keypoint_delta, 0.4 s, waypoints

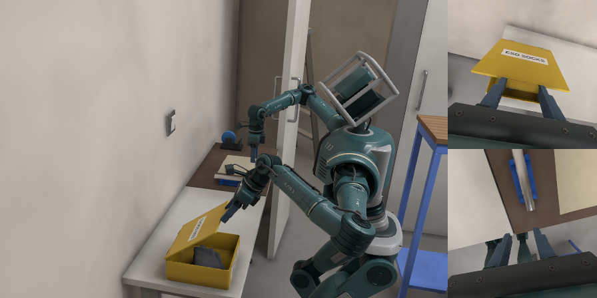R 155 688 1628, 0 100 -1, 26 1 97, 42. L 29 632 1057, -54 84 11, 21 0 98, 60. Base. Camera 845, 1 37 93, 100 -3 0

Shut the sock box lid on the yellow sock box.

R499500500 L535578492499499491503499511 B500500500
